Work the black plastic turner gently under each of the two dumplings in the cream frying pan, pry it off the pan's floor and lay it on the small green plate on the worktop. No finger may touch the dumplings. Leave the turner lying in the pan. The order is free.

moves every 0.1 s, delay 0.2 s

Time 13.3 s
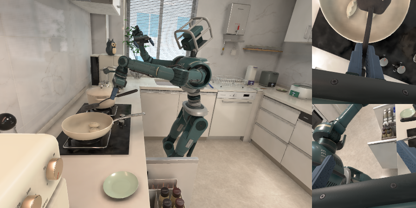C520 R485507585541540418409520464110e489544669 L445578483470595493466496594008e533536464

L508501504507492486500
L508501504506492486500
L509501504506492485500
L508501504506492485500
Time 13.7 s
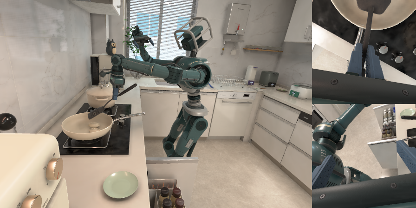C520 R485507585541540418409520464110e489544669 L449579485493600501454496589008e526535469

L507503503506492486500
L506508503506493487500
L503516501505496490500
L499521499503499494500
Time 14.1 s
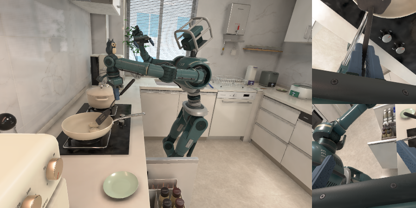C520 R485507585541540418409520464110e489544669 L452580487514598511443499582008e519536475

L499515498
L499505499
L500500500
hold
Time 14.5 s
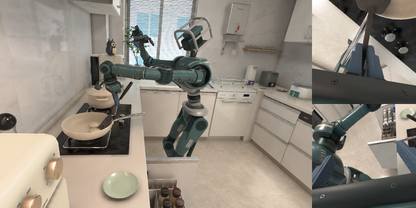C520 R485507585541540418409520464110e489544669 L452587486522596515441500581008e515539479

hold
L500501500
L500503500
L500505500
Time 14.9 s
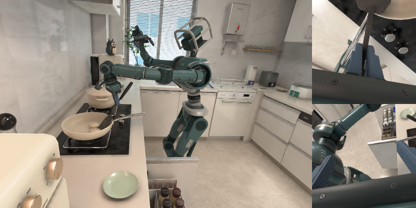C520 R485507585541540418409520464110e489544669 L452587486521597515441500581008e515539479

L500505500
L500504500
L500504500
L500500500
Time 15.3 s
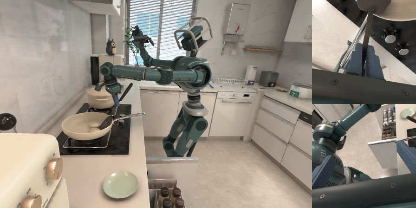C520 R485507585541540418409520464110e489544669 L452589486521597515441500581008e515540479

hold
hold
hold
hold
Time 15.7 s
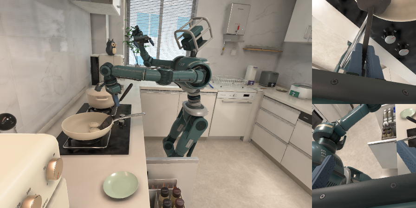C520 R485507585541540418409520464110e489544669 L452589486521597515441500581008e515540479

hold
L501501497500502501500
L502502495499505502500
L503505493498508504500
L503507492497509506500
L505510491495509508500
